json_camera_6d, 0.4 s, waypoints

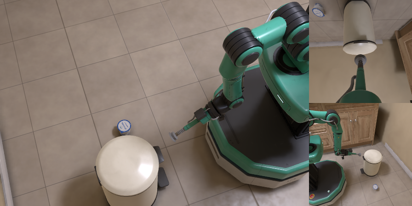R 68 131 1490, -79 55 27, 41 80 -44, 40. Camera 1823, 0 -48 -88
{"arm": {"position": [0.068, 0.131, 1.490], "rotation": [0.457, 0.233, 0.858, 0.413, 0.799, -0.437], "gripper": 0.040}}

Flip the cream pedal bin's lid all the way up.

{"arm": {"position": [0.065, 0.178, 1.573], "rotation": [0.458, 0.233, 0.858, 0.413, 0.799, -0.437], "gripper": 0.040}}
